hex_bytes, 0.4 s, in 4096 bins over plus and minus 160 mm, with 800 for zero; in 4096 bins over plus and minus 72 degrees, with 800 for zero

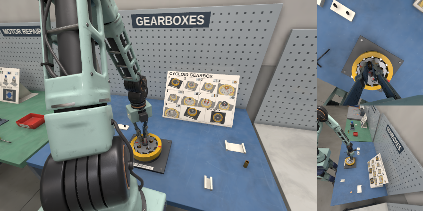R -94 504 507, 0 100 0, 87 0 50, 14. Base. Camera 584, -2 54 84, 100 3 0

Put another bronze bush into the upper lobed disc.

7FF8007FF800800800CA9800800800
